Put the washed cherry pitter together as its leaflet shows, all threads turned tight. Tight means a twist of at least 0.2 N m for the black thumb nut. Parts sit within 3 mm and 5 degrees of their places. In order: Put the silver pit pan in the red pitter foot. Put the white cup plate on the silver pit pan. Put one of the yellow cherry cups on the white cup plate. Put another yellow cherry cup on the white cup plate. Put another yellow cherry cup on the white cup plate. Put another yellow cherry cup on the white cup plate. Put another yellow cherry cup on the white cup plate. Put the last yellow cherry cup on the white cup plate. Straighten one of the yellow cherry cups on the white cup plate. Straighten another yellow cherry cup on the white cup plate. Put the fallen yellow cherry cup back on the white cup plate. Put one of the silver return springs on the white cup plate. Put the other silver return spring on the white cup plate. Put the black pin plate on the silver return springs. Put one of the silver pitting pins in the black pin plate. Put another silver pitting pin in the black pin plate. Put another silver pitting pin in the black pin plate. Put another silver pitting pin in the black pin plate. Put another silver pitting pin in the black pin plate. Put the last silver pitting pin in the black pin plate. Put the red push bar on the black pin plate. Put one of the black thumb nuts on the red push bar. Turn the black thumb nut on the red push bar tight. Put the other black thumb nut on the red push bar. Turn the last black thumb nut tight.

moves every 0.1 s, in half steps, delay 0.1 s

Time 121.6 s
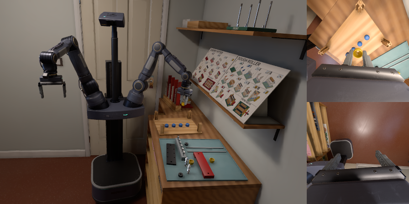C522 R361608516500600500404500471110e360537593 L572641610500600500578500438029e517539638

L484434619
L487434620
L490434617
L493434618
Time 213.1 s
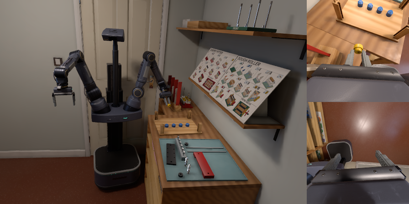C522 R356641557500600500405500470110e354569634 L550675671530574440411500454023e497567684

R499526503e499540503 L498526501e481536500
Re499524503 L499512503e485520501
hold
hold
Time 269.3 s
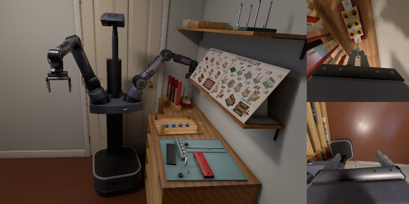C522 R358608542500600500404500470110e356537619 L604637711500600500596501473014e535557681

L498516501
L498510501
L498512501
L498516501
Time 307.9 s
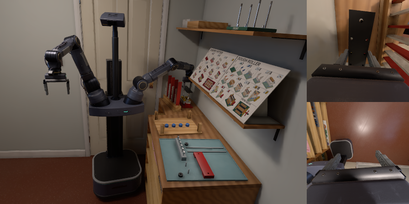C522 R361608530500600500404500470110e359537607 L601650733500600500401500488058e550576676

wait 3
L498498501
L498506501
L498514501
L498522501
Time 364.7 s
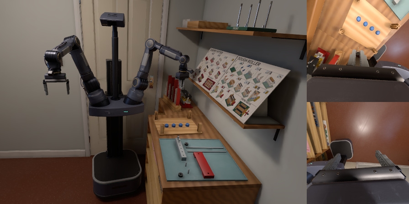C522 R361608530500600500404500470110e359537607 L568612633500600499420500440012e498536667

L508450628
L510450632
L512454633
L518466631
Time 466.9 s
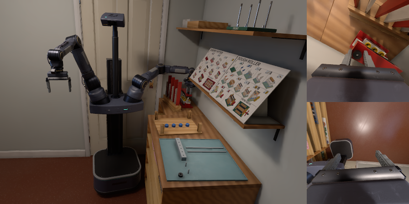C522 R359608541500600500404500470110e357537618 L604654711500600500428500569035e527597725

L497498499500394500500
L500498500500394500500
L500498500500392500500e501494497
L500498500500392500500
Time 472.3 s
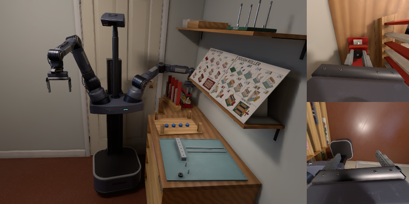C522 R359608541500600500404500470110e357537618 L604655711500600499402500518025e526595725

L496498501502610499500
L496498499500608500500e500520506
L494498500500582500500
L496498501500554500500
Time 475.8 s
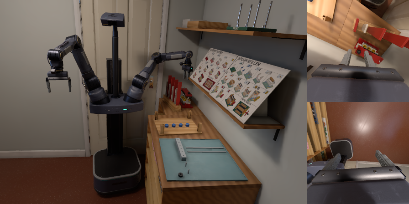C522 R359608541500600500404500470110e357537618 L587613696501600501449500586039e515571720

L409496391498460501500
L416512385499452503500
L421522383498454501500
L433530379498458501500
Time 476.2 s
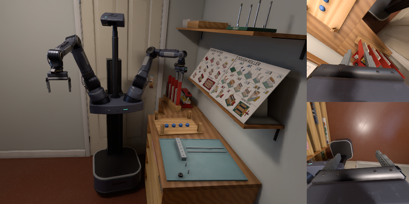C522 R359608541500600500404500470110e357537618 L566613670501600501425500566039e501556713

L444534375498462501500
L457542369498464501500e525460435
L469548367498464501500
L479552366498466501500
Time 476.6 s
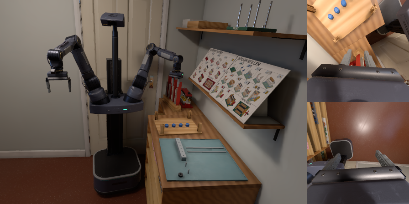C522 R359608541500600500404500470110e357537618 L557620647500600501412500547039e503550704

L486554368497470499500
L490554367497472499500
L492552368497472499500
L492552368497472499500
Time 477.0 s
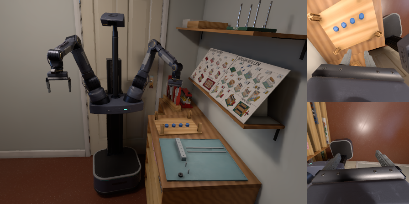C522 R359608541500600500404500470110e357537618 L554632620500600502404499527039e508539676

L491552370497474499500
L492554368497474499500
L493552370496474499500
L492554368496472499500
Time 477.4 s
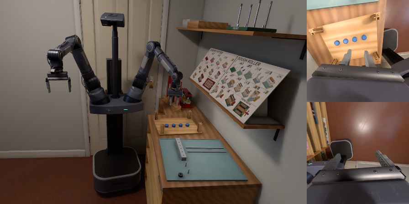C522 R359608541500600500404500470110e357537618 L552643592500600502400500508039e505538639

L490552368497472499500
L490552368497474499500e488564382
L490552367497474499500
L493552370497474499500
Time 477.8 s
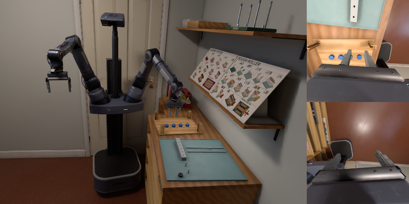C522 R359608541500600500404500470110e356537618 L549656561500600501401500486039e504554606

L493552370497474499500
L492548372497474499500
L491544383497476499500
L493534410497482499500
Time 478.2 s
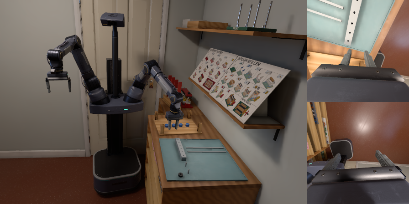C522 R359608541500600500404500470110e356537619 L547667535499600501405500468039e504573589

L496520442497488499500
L499506473
L499500492497498499500
hold
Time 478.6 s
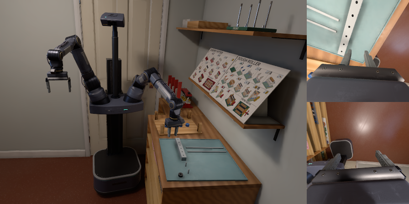C522 R359608541500600500404500470110e356537619 L546670527500600501407500462039e504581585

hold
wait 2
L503498503
L504498505
hold
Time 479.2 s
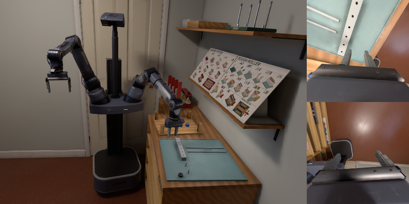C522 R359608541500600500404500470110e356537619 L547670527500600500407500463039e504580586

hold
hold
B503500500
B511498500
B522496500
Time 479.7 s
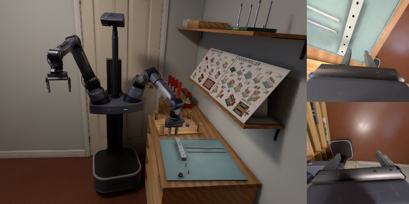C522 R359608541500600500404500470110e357537617 L547670527500600500407500463039e505580584

B534494500
B545492500
B553491500
B559490500
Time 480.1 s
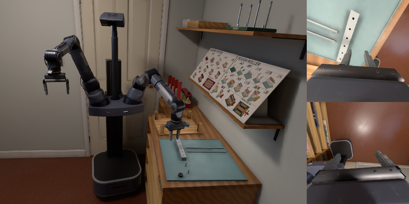C522 R360608528500600500404500470110e358537605 L549670514500600500407500463039e506581572

B563489500
B563489501
B563489501
B561489500
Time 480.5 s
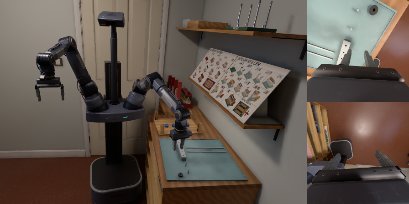C522 R364609501500600500405500470110e362537579 L552670488500600500407500462039e509580546

B555490500
B546492500
B536494500
B524496500
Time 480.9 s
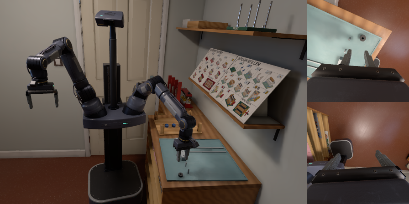C522 R367609476500600500405500470110e365537553 L555671462500600501407500462039e513580520

B514498500
hold
hold
hold
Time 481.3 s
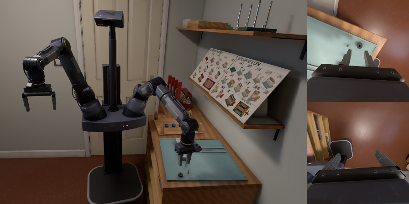C522 R368608471500600500405500470110e365537549 L556670458500600500407500462039e513580516

hold
L500502500
L499510503
L497520503
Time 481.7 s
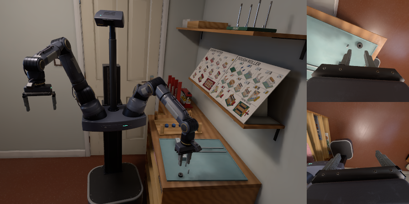C522 R368608471500600500405500470110e366537549 L556671458500600500407500462039e513580516

L496540501
L494552500
L494548500500502500500
L496530501
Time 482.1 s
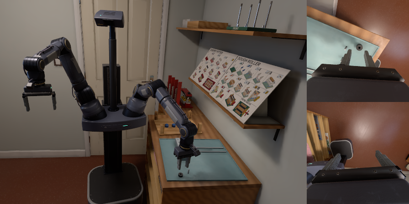C522 R368608471500600500405500470110e366537549 L555680458500600501407500462039e514585514

L499514503
hold
hold
hold
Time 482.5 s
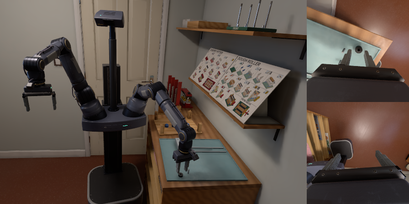C522 R368608471500600500405500470110e366537549 L555683458500600500407500463039e514586513

L498514501
L496530499
L496538499
L498534501498500501480
L499522503
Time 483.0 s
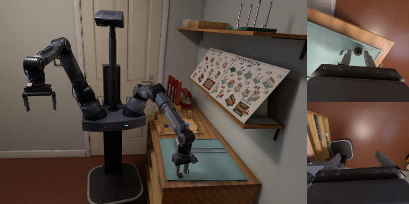C522 R368608471500600500405500470110e366537549 L554689457500600500407500463039e515591512

L499510503
hold
hold
hold
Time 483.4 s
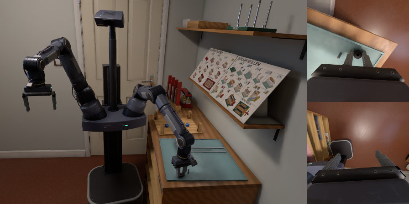C522 R368608471500600500405500470110e366537549 L554691457500600500407500463026e515591512

hold
L501498502500500500493
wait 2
L501480504
L500460506
L500444519500498500500
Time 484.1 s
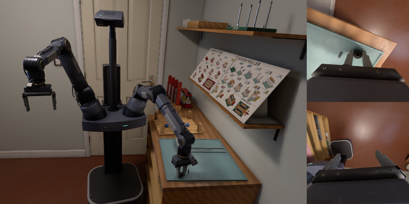C522 R368608471500600500405500470110e366537549 L554687458500600500407500463026e515589513

L502442531500496500500
L503456535500486500500
L503472535500472500500
L505474555501460502500e482460516
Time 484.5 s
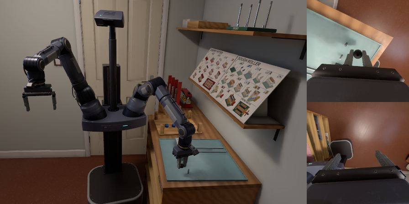C522 R368608471500600500405500470110e366537549 L554679463500600500410500456026e513580516

L508464582500452500500e480442528
L508452609500442500500
L509446623500436500500
L510444632503432501500
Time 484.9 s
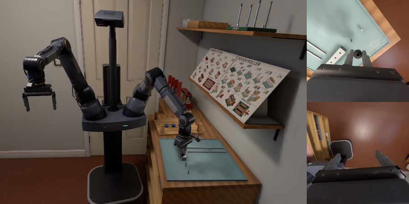C522 R368608471500600500405500470110e366537549 L556669484500600499437499422026e509563526

L509446630503430501500
L511446629503430501500e477440558
L512444631500430500500e477446558
L512444631500430500500
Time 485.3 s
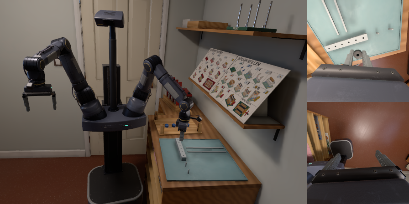C522 R368608471500600500405500470110e366537549 L559658511500600499482499402026e505549539

L512444631502430499500
L511444629503432501500
L511444629503432501500
L511446629502432499500e472476543
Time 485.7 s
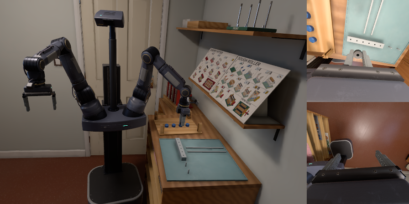C522 R368608471500600500405500470110e366537548 L561647538500600499533499405026e501540553

L512444631502432499500e471484528
L512442633502430499500e476490516
L514442632502430499500e484498503
L513444628502432499500
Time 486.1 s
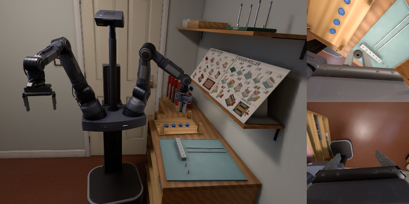C522 R368608471500600500405500470110e366537548 L563637562500600499570500429026e497538558

L513442628502432499500
L512442631502430499500
L512442633503430501500
L512442633503430501500
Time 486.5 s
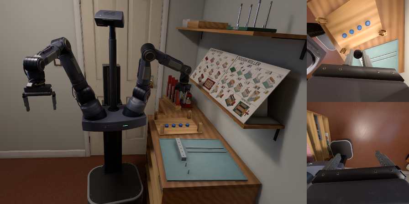C522 R368608471500600500405500470110e366537548 L565625588500600499596500472026e498538557

L511444629502432499500e552498531
L510444633502430499500e557498540
L511446629502434499500e563504544
L511448623502436499500e564508548
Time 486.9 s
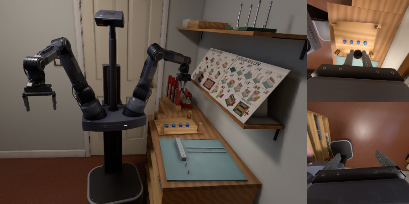C522 R368608471500600500405500470110e366537548 L568612618500600500596500527026e513539565

L508450615502438499500e550504563
L505462587500454500500e526498561
L503478554500472500500e509496546
L501488527502486499500
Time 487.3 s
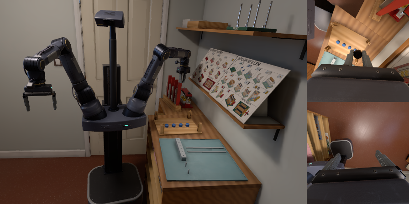C522 R368608471500600500405500470110e366537548 L570605636500600500582500557026e520539575

hold
hold
hold
hold
